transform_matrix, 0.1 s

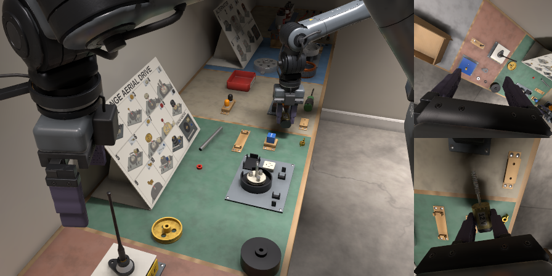R 375 -447 69, 0 0 -100, -97 -26 0, 35. L 525 392 436, 11 -5 -99, 33 -94 8, 94. Base. Camera 259 680 750, 28 -78 -57, -95 -33 -1
right matrix: 0.261 -0.965 0.004 0.375 -0.965 -0.261 -0.003 -0.447 0.004 -0.003 -1.000 0.069; gripper: 0.035
left matrix: 0.937 0.332 0.106 0.525 0.339 -0.940 -0.049 0.392 0.083 0.082 -0.993 0.436; gripper: 0.094
base: 0.000 0.000 0.000

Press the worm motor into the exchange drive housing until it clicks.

right matrix: 0.532 -0.847 0.004 0.381 -0.847 -0.532 -0.002 -0.425 0.004 -0.002 -1.000 0.075; gripper: 0.023
left matrix: 0.937 0.333 0.105 0.525 0.339 -0.940 -0.049 0.392 0.083 0.081 -0.993 0.436
